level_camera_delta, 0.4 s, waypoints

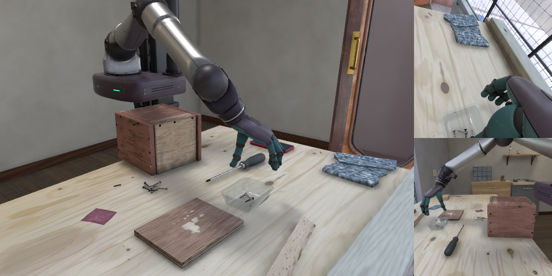R 118 317 742, -1 99 11, 100 0 7, 83, tips 15 -3 125, 21 93 126, 4 95 125, -12 93 121, -28 92 108. Camera 422, 0 32 95, 100 0 0

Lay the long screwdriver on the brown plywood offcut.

R516491573496533501474t500517499i500488500m500488501r500488500l500491501
